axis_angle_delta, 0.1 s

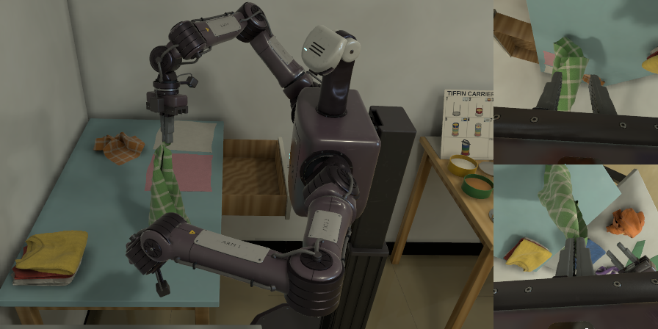R 478 -5 1230, -1 29 -96, -79 58 18, 2. L 472 235 1076, 7 -77 -64, 97 21 -15, 35. Base. Camera 282 1024 1868, -2 -82 -57, -100 -1 4

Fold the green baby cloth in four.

right position: 0.0 0.0 1.2; rotation: 0.99 -0.11 0.00 0.6; gripper: 0.0
left position: 0.1 -0.4 -1.4; rotation: -0.74 -0.42 -0.52 7.7; gripper: 4.0
base: 0.0 0.0 0.0
